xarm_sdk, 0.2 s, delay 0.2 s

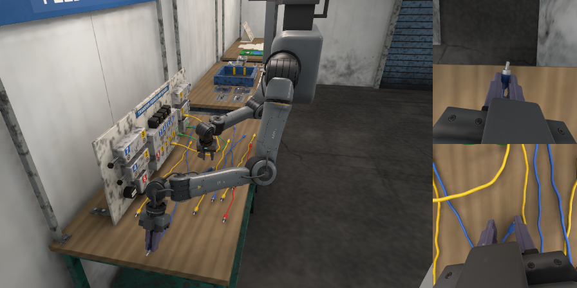R 373 28 74, 5 -37 -93, -99 -13 0, 33. L 424 624 68, 6 39 -92, 99 -15 0, 14. Base. Camera 37 1250 871, 20 -85 -49, -97 -22 -2
right.set_servo_cartesian([373.2, 28.0, 73.8, -180.0, -22.2, -82.7])
right.set_gripper_position(300)
left.set_servo_cartesian([424.1, 624.1, 68.1, -180.0, -23.0, 81.2])
left.set_gripper_position(130)
base.move(0.0, 0.0, 0.0)

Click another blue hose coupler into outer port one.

left.set_servo_cartesian([424.1, 624.1, 68.2, -180.0, -23.0, 81.2])
left.set_gripper_position(4)
base.move(0.2, 0.0, 0.0)
